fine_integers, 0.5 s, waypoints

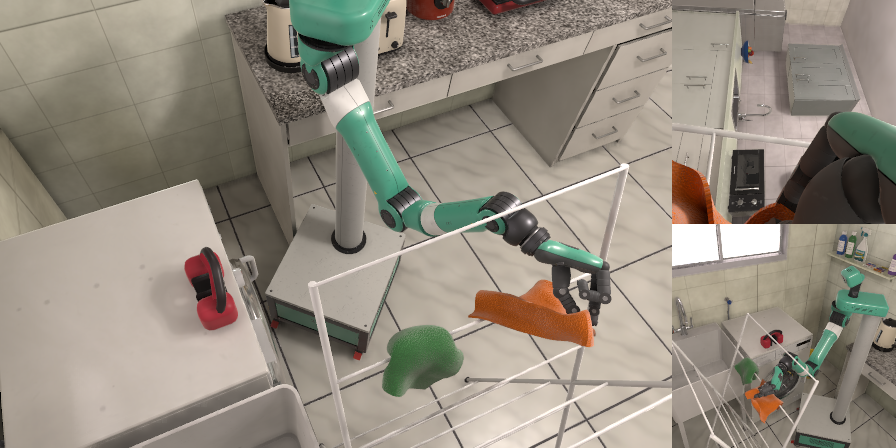R 479 716 1323, 78 47 -42, -34 87 36, 0, tips 29 39 153, 26 61 154, 9 56 79. Camera 1067 404 2288, -52 -20 -83, -37 93 0
47950,71618,132262,-1442,20489,6039,0,2901,3887,15321,2565,6066,15390,863,5566,7898

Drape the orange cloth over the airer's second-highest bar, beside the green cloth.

52554,76196,134103,-1080,19749,6709,0,2468,7214,13998,3185,2982,13768,863,5569,7889
